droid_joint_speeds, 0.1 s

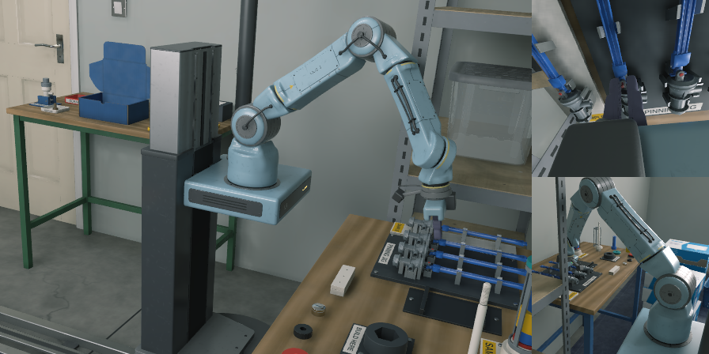R joints 6 44 -19 100 25 36 -56, 605 -168 46, 21 0 -98, 0 -100 0, 8. Torso joints 511. Base. Camera 639 -1493 566, -32 89 -31, 93 36 7

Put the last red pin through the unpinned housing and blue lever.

[-0.01, -0.01, 0.00, 0.01, 0.00, 0.00, 0.01, 0.75, 0.000, 0.000, 0.000, 0.00]
